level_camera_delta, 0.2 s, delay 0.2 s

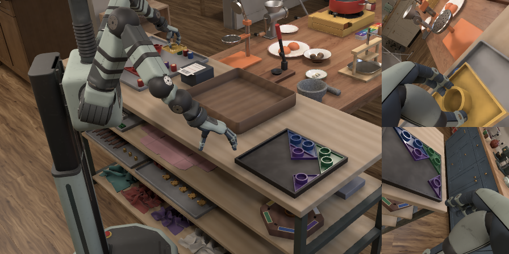R 8 834 1212, 0 100 0, 100 0 10, 81, tips 13 -10 103, 18 89 104, 3 90 105, -11 90 102. L -165 924 2264, 0 100 0, -72 0 -69, 33, tips 13 -16 104, 20 -61 105, 5 -61 105, -8 -35 48. Base. Camera 1039, -5 53 85, 100 9 0

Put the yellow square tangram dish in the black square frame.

R500500500500500500500 L545489408500512500486t501482496i499508499m500508498r500499499 B500500500
